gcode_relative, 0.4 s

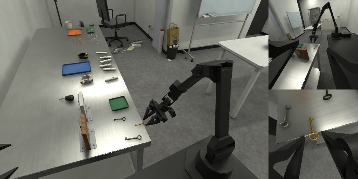R 404 -365 814, 9 67 -73, 98 -18 -4, 40. L 262 159 1080, 20 -98 -10, -91 -14 -39, 66. Camera -98 -35 1504, 70 -35 -62, -45 -90 1

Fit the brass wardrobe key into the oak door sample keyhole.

T1 G91 G1 X-0.1 Y-3.7 Z-1.1 A16.2 B-0.7 C-1.1 S39.5
